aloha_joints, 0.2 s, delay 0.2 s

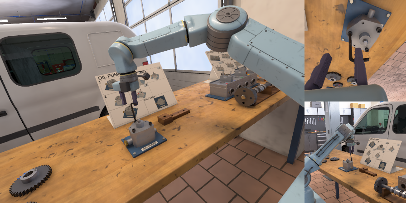R joints 3 52 62 69 -75 100 -98, 610 257 165, 1 0 -100, -87 -50 -1, 48. Torso joints 479. Base. Camera 109 434 351, 83 -43 -35, -50 -85 -16
[0.058, 0.900, 1.082, 1.203, -1.312, 1.740, -1.706, 0.67, 0.479, 0.000, 0.000, 0.000]

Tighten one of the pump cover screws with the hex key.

[-0.021, 0.925, 1.048, 1.116, -1.318, 1.777, -1.722, 0.42, 0.479, 0.000, 0.000, 0.000]
